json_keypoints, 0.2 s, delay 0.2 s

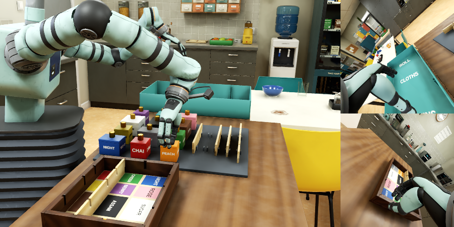R 467 -440 105, -3 -4 -100, -60 -80 5, 14, tips 13 26 105, 20 53 106, 6 53 105. L 565 243 241, 0 0 -100, -100 0 0, 81, tips 13 10 103, 18 -89 104, 3 -90 105. Base. Camera 358 -1286 438, 12 95 -28, 99 -12 1
{"right": {"points": [470.1, -435.5, 225.1, 477.1, -426.7, 104.5, 456.7, -453.9, 106.1], "thumb": [12.6, 26.2, 104.8], "index": [19.6, 53.1, 105.5], "middle": [5.7, 52.5, 105.5]}, "left": {"points": [565.1, 242.6, 360.7, 514.5, 242.8, 240.8, 615.1, 242.9, 240.5], "thumb": [12.8, 10.3, 103.3], "index": [17.8, -89.0, 104.3], "middle": [3.5, -89.5, 105.3]}, "base": [0.0, 0.0, 0.000]}

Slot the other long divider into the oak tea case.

{"right": {"points": [562.1, -371.7, 224.6, 562.3, -357.3, 104.2, 564.3, -391.8, 105.0], "index": [19.8, 53.6, 105.5], "middle": [5.7, 52.6, 105.4]}, "left": {"points": [565.4, 242.9, 360.4, 514.7, 243.0, 240.5, 615.3, 243.0, 240.2]}, "base": [0.1, 0.1, 0.000]}
